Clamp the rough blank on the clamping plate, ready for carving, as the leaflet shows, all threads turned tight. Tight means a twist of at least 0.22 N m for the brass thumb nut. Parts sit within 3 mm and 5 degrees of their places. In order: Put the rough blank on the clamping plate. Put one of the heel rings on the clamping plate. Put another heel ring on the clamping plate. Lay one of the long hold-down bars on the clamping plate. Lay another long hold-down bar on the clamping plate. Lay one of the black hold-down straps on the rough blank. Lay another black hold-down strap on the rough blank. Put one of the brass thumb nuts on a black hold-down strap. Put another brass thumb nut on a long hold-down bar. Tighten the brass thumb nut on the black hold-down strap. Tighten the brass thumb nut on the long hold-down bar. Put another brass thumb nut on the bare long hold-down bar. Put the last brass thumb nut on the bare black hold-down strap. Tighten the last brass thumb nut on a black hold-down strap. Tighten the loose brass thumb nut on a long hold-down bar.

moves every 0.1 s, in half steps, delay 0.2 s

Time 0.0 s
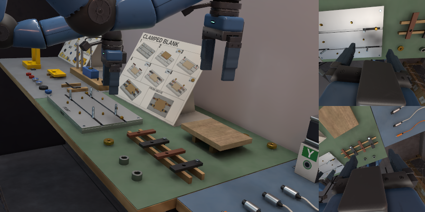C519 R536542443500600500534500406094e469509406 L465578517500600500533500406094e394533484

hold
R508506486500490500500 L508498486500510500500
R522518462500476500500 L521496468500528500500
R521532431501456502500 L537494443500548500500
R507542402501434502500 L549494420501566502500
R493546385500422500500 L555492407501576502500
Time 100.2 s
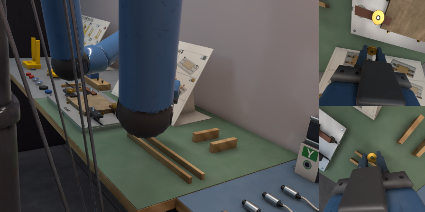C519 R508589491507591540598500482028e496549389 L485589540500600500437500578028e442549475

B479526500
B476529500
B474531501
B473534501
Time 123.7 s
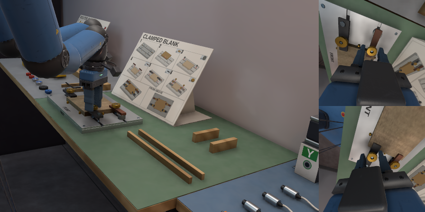C519 R452595516500600500513500599039e439539437 L440595572500600500558500582039e391544509

R500500500500382500500 L500498500500382500500
R500500500500382500500 L500500500500384500500
R500500500502390499461 L500500500500392500461
R500498500502432499500 L499500498500432500500
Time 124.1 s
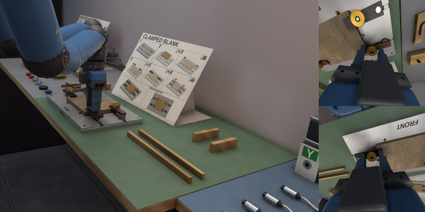C519 R452595516500600500439500579039e439538437 L440595572500600500483500599039e391544509

L499498498500476500500
R499500498
hold
hold
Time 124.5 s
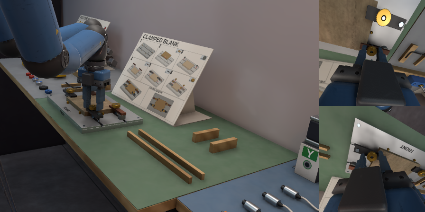C519 R452595516500600500408500538039e439539437 L440595572500600500436500577029e391544509

hold
hold
R499500498500550500500 L500498500500550500500
R499500498498600501500 L500500500500600500500
R499500498498616501500 L500500500500616500500
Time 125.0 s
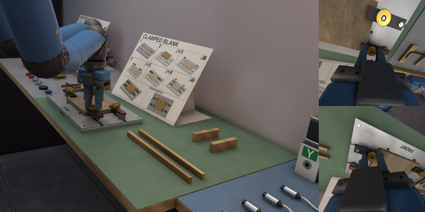C519 R452595516500600500408500538029e439539437 L440595572500600500436500577029e391544509

R499500498500616500500 L500500500500616500500
R500500500500618500500 L500500500500618500500
R498500501498618501500 L500500500499618498500
R498500501500618500500 L500500500499618498500
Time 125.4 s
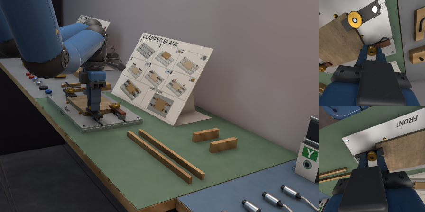C519 R452595516500600500475500597029e439539437 L439595572500600500523500597029e391544509

R498500501500618500500 L499500498500618500500
R500500500501618502500 L499500498500618500500
R500500500501618502500 L499500498500618500500
R500500500500618500500 L499500498500618500500
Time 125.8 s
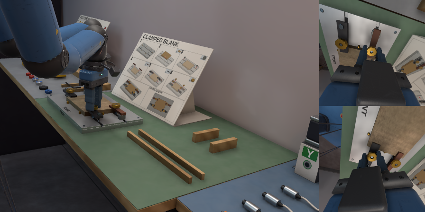C519 R452595516501600500551500586029e439538437 L440595572500600500585500552029e391544509

R500500500500618500500 L499500498500618500500
R500500500500618500500 L499500498500618500500
R500500500501618502500 L499500498500618500500
R500500500501618502500 L499500498500618500500
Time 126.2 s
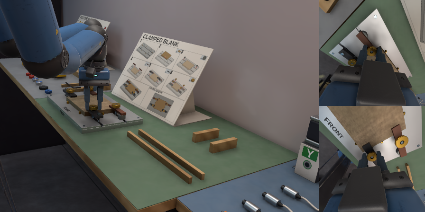C519 R452595516501600500599499514029e439539437 L440595573500600500594500466029e391544509

R500500500501618502500 L497500499500618500500
R500500500501618502500 L497500499500618500500
R500500500501618502500 L497500499500618500500
R500500500500618500500 L497500499501618502500
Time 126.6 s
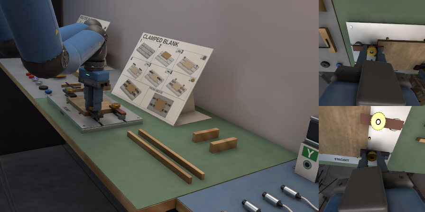C519 R452595516501600500564500423029e439539437 L440595572501600500521500402029e391544509

R500500500500618500500 L497500499501616502500
R500500500500618500500 L497500499500618500500
R500500500500616500500 L498500501500618500500
R500500500500618500500 L498500501501618502500
